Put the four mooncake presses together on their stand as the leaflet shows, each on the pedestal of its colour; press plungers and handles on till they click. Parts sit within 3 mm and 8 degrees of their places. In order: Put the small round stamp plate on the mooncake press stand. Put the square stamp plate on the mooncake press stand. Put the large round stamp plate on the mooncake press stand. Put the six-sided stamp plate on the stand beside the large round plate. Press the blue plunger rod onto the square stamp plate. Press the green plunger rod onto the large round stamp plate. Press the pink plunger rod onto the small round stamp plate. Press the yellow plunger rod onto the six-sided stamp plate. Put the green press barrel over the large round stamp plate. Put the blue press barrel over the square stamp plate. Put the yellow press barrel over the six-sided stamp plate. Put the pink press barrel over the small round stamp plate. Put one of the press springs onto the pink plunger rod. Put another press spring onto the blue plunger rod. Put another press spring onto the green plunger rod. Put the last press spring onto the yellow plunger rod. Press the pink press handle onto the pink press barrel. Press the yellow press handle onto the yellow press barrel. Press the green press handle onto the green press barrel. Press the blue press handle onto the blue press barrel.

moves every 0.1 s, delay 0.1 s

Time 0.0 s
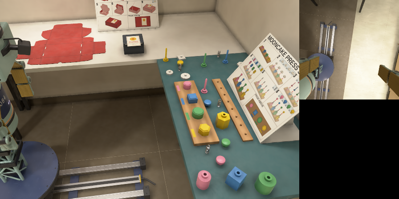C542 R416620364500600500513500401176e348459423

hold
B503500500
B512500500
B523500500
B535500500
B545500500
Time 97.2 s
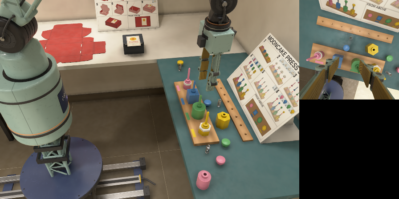C542 R560663457499600500526501404067e481491463

R531521460499488499500
R526526467499490498500
R520529474499494498500
R513528484498497498500
R507522492
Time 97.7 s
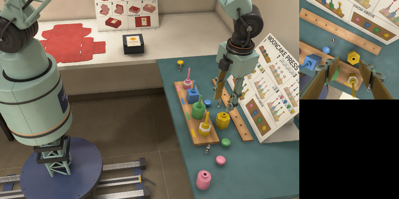C542 R575675439498600502544502410067e494506451

R502513497
R500506499499500498500
hold
hold
R500506500
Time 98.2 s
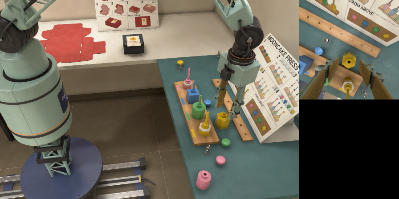C542 R577681437500600500545500411067e498510450

R500514500500501500500
R500522500
R500524500
R500521500
R500515500
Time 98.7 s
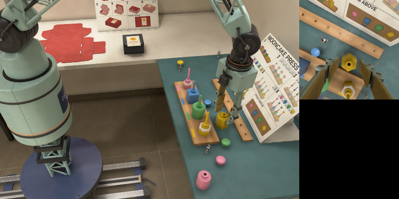C542 R577688437500600500544500410067e501515449

R500507500
hold
hold
R500500500500500499472
R500500500
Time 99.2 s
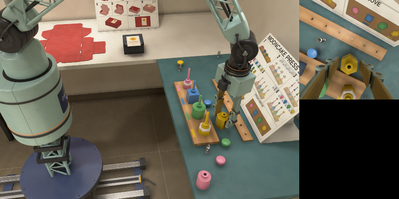C542 R577693437500600500544500410067e503517449

R500500500500500500500
hold
R500500500
hold
hold
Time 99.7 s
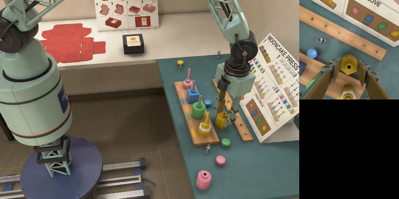C542 R577693437500600500544500410048e503517449

hold
R500494500
R500486500
R499474500500503500500
R499466500500505500500
R498460499500507501500
R497459498500508501500
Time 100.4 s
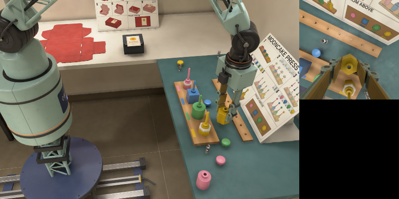C542 R577683437501600500541499409048e498511450

R492461495500509501500
R488465492501508501500
R484469489501508501500
R479473487500508502500
R473476484500508501500
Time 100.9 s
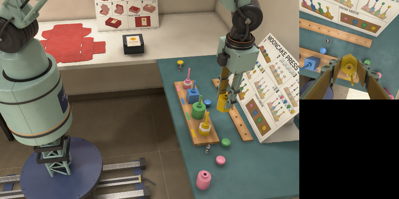C542 R572663433502600500526500403048e486497449

R470480481500508501500
R470487481500507501500
R474495484500504502500
R484504490
R493509495
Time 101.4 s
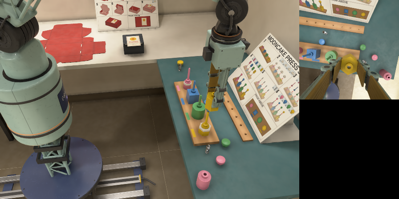C542 R557655424502600500513500401048e474487445

R498508498
hold
hold
hold
R501506500
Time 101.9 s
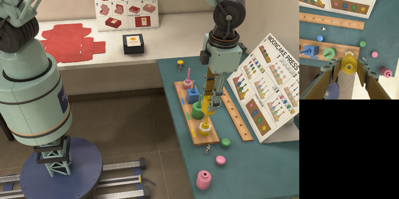C542 R555657423500600500513500401048e475488444

R501514500
R501523500
R500527501
R500526501
R500522500
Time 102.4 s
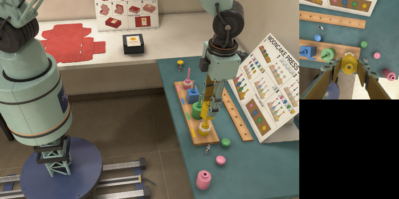C542 R555666423500600500513500401048e480493443

R499519500
R500519500
R500518500
R500518500
R500519500
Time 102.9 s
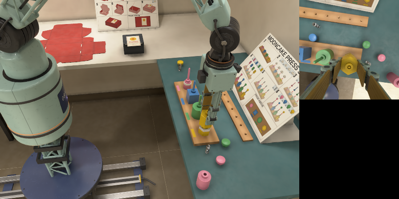C542 R555677423500600500513500401048e486499441

R500518500
R500517500
R500516500
R500512500
R500508500
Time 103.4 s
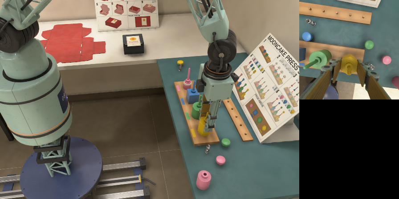C542 R555687423500600500513500401048e491504440

R500504500
R500502500
hold
hold
R500500500500501500515
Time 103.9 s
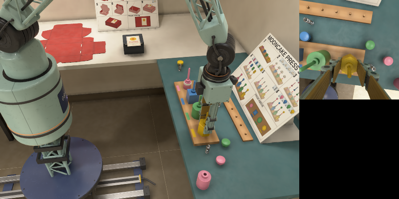C542 R555689423500600500513500401048e492506440

hold
hold
hold
R500496500
R500490500
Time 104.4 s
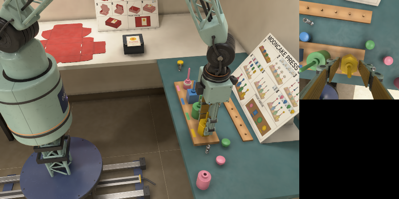C542 R555689423500600500513500401064e492506440

R500479500
R500467500
R500458500
R500456500
R499463495
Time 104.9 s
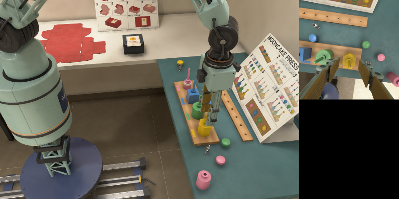C542 R555673423501600500513499401064e484497442

R497472486
R495485473
R494496461
R492506453
R491511450
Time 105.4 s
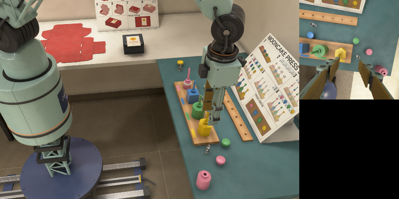C542 R553663410501600500513500401064e477491437

R490514449
R490515449
R491516448
R491517449
R491520454
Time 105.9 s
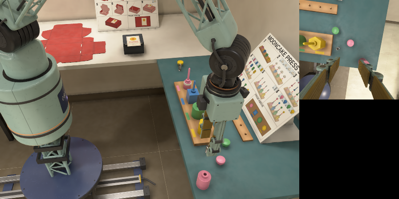C542 R548671382500600501513501401064e477498419

R493522461498500500500
R495520473
R497516485
R498511494
hold
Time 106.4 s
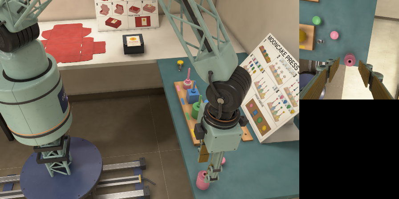C542 R545681367500600501513501401064e479507406

hold
hold
hold
R501507501
R501514501
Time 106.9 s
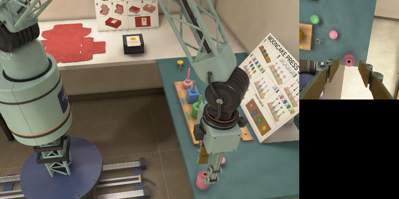C542 R545681366500600500513500401064e479507406

R501522500
R500524500
R500521500
R500515500
R499507500
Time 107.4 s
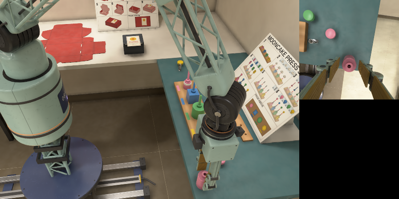C542 R546692367500600500513500401064e483514404

hold
R500499500
R501499500500500500471
hold
R500500500
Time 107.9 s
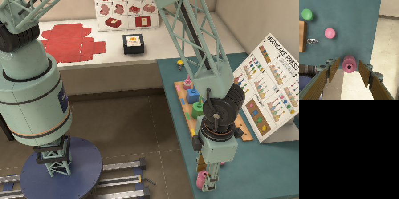C542 R546693367500600500513500401061e484515404

hold
hold
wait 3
R500493501
R499485504
R498476514
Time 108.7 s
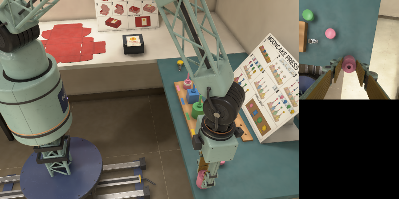C542 R546691367500600500513500401044e484514404

R497472525
R496472538
R496476547
R495481552
R494483553
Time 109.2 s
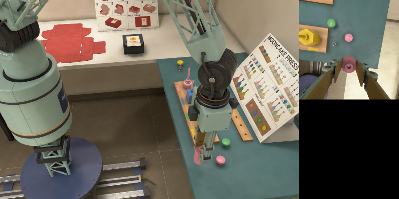C542 R544679382501600499512499401044e478501416

R495485553
R495485553
R496485554
R497484554
R499485554
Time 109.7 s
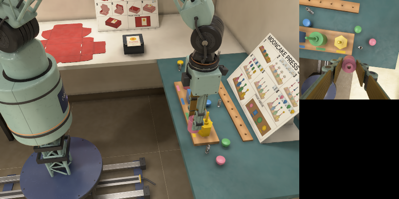C542 R540669414501600498513498401044e474490435

R499485554
R501485554
R502485554
R503485554
R504485553
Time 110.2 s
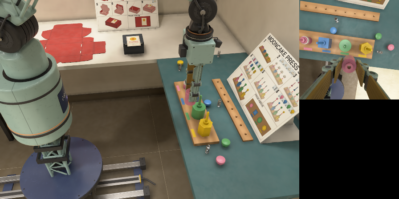C542 R540662440501600498512498401044e470482454

R505484553
R506485554
R507485554
R508486554
R508489554
